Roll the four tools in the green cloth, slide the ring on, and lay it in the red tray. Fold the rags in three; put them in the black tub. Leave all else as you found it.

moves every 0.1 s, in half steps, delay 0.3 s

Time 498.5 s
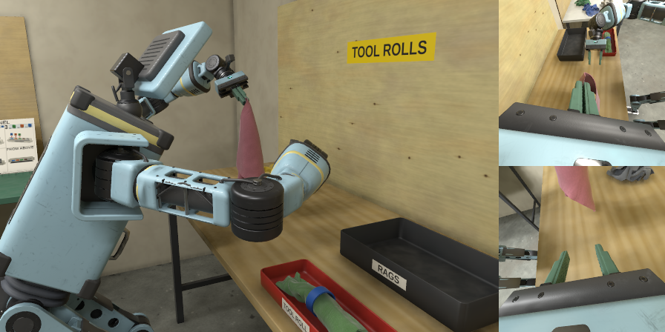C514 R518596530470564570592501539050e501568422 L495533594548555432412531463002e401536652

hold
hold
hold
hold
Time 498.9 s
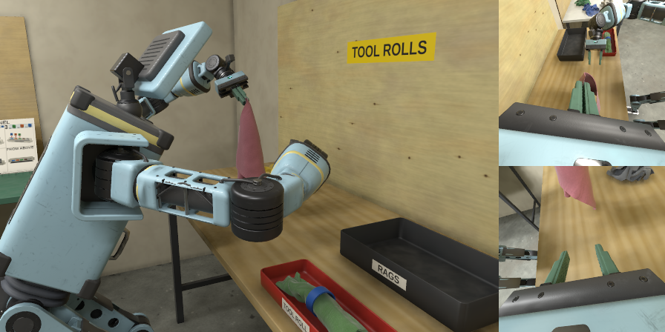C514 R518596530470564570592501539050e501568422 L495533594548555432412531463002e401536652

hold
hold
hold
hold
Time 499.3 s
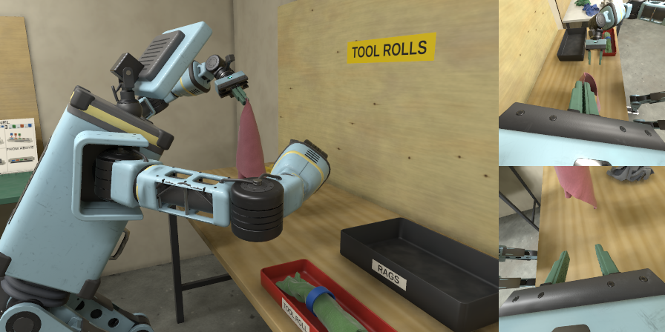C514 R518596530470564570592501539050e501568422 L495533594548555432412531463002e401536652

hold
hold
hold
hold
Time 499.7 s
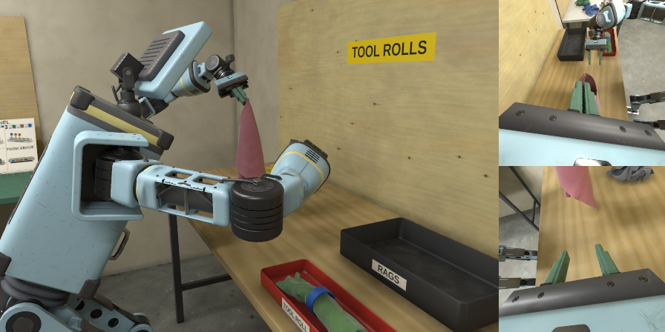C514 R518596530470564570592501539050e501568422 L495533594548555432412531463002e401536652

hold
L502496500498494500500
R498500502 L505494503498488502500
R498498502500502500500 L509490504500484502500
R497498504502504500500 L512486502500482502500
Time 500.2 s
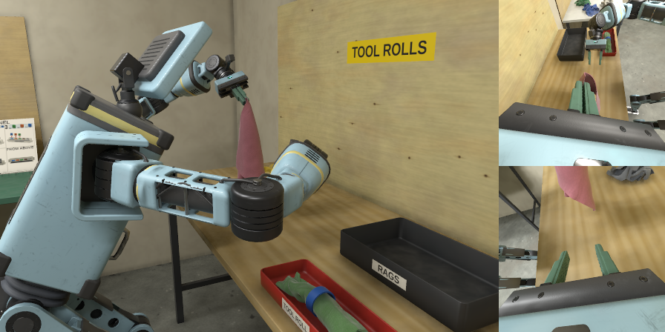C514 R518596530470564570592501539050e501568422 L495533594548555432413531463002e401536652

R497498504502504500500 L512486502500480500500
R495498503500504500500 L514488503500480500500
R495498503500504500500 L515492505500478502500e502498498
R495498505502504500500 L516494503498476502500
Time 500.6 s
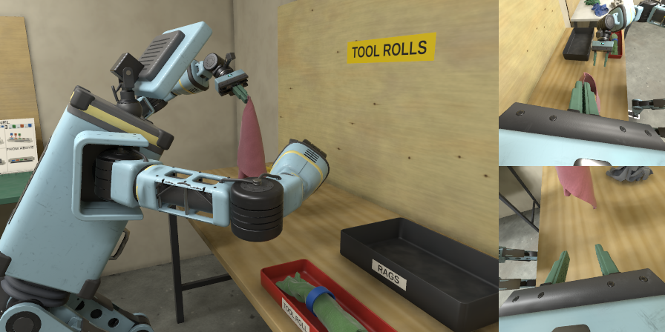C514 R517596531471564571593500538050e501568422 L497531594556555437417529452002e400533651

R495498505502506500500 L518498504498474502500
R495496505500506500500 L518496504500472502500
R495496505500506500500 L520496504500470502500e508490493
R494498507502506500500 L522496504498466502500e513496495
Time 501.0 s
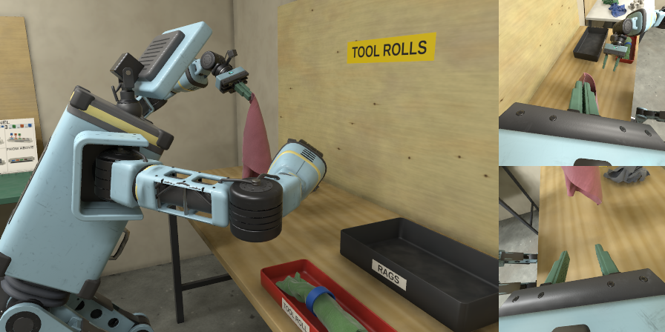C514 R516596532473563572594500535050e501568421 L500529595565555447426528438002e400531651

R496498507502506500500 L525500507498464502500e518494492
R494496509502506500500 L525498505498464502500e517488489
R492496511502508500500 L523498505498462502500e525490487
R493496513502510500500 L523496505498462502500e530490484
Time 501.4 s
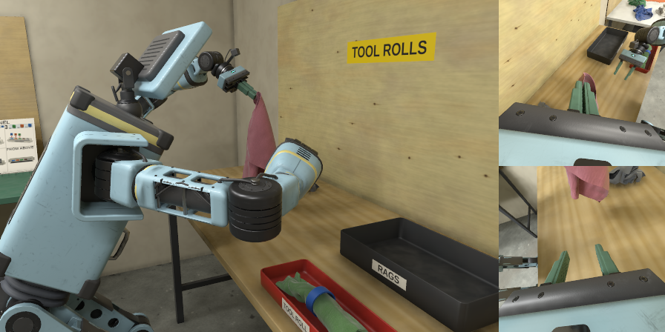C514 R515595534477563574595500530050e500567421 L505529597576556466445526421002e402529649

R491498514500512500500 L525498505498462502500e537492481
R490498518500512500503 L525498505498460502500e537488477
R490496520502512500500 L525498505498460502500e534478472
R488496520502514500500 L523500505498462502500e534482472
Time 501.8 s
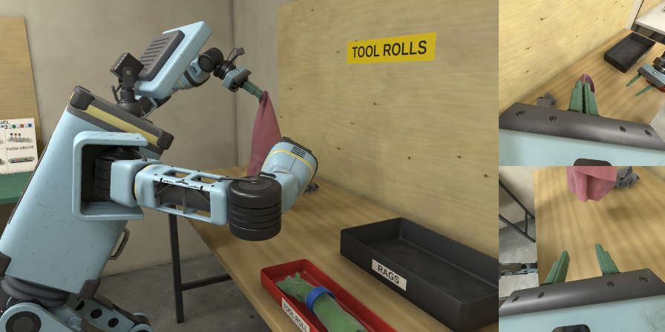C514 R514594536481562576597500524050e500566421 L510528597581556484465524409002e408527646

R485494521502516500500 L523498505498464500500e541490472
R485494525502516500500 L523500507498464500500
R486496526502516500500 L520500504498466500500
R484496527502516500500 L520500504498468500500
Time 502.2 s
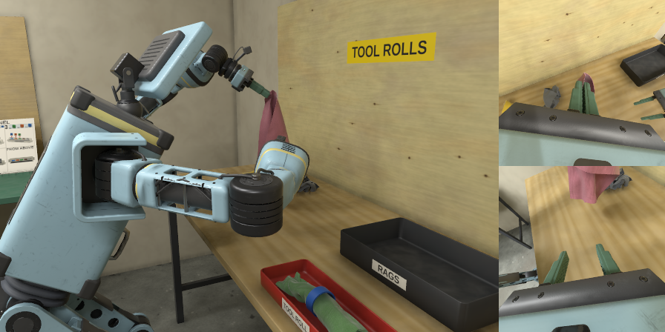C514 R511594540489562578599500514053e501565422 L515528598582557507493522403002e416524640

R485496525502518500500e508484518 L518498504498470500500
R484496527502520500500 L518500504500472500500
R484496527502520500500 L518500504500472500500
R484496527502520500500 L518502504498470500500
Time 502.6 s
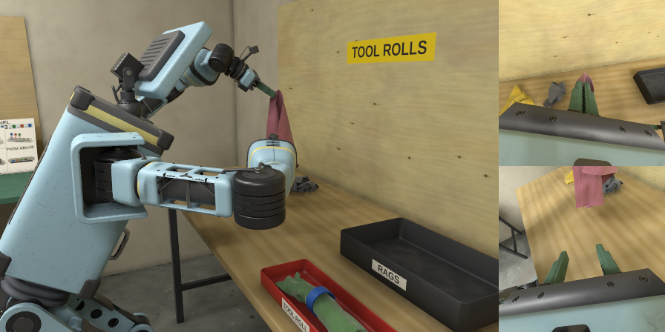C514 R508593547501561580600500499053e503562426 L520528600577557528519520404002e423520633

R487496524502520500500 L518498502498470500500
R486496526502520500500 L516500501498470500500
R486496526502520500500 L516500501498470500500
R487496524502520500500 L516500501498470500500
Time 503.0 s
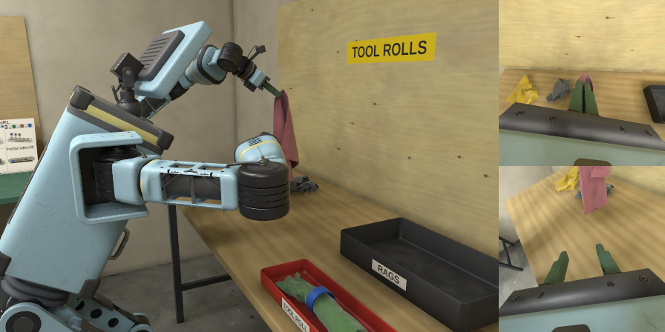C514 R505592552511560579599500486053e506562432 L524528600571558541537519409002e430518624

R487496522502520500500e510502541 L514500501498472502500
R490496520502520498503e509502543 L514500501498474502500
R490496518502520498500e509504543 L512500502498478502500
R490498518502518500500 L510502502498482500500e518498463
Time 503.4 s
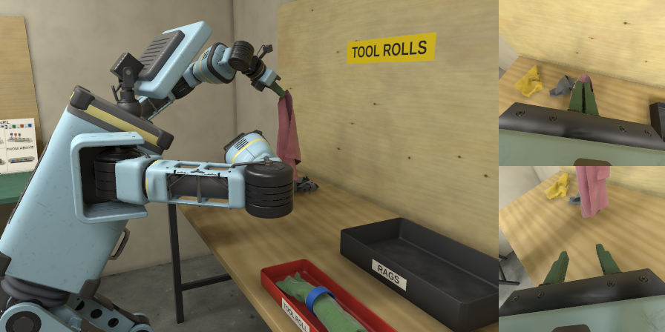C514 R502591557523558578596500471053e508563441 L527528600560559555557518419002e436516614

R492498517502518500500 L506500501500484500500
R493498513500518500500 L504498501500488500500
R494500511500516500500 L504500499500492500500
R496498509502514500500 L502500500500494500500
